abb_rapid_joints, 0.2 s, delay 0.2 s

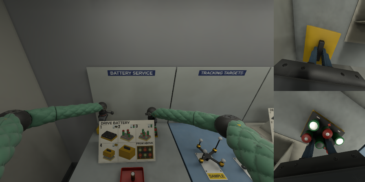R joints 78 20 -101 73 -97 72 7, 895 -29 56, 0 -1 -100, 74 -68 0, 37. L joints 79 50 -100 80 85 -71 -55, 877 417 86, 0 0 -100, -100 -5 0, 15. Torso joints 845. Base. Camera 161 16 788, 91 11 -41, 12 -99 0
T_ROB_R: MoveAbsJ [78.2,20.2,-101.3,72.6,-97.0,72.3,7.2], vmax, fine, tool0;
T_ROB_R: g_MoveTo 37.1;
T_ROB_L: MoveAbsJ [79.3,49.5,-99.8,79.9,85.4,-70.7,-55.2], vmax, fine, tool0;
T_ROB_L: g_MoveTo 15.2;
Set_torso [844.9];
Set_base [0.0,0.0,0.0];

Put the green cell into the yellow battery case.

T_ROB_R: MoveAbsJ [79.3,21.0,-100.9,74.1,-96.5,73.2,7.6], vmax, fine, tool0;
T_ROB_R: g_MoveTo 39.6;
T_ROB_L: MoveAbsJ [82.4,45.7,-99.8,82.9,85.7,-73.8,-48.8], vmax, fine, tool0;
T_ROB_L: g_MoveTo 0.0;
Set_torso [844.0];
Set_base [-0.1,-0.1,0.0];
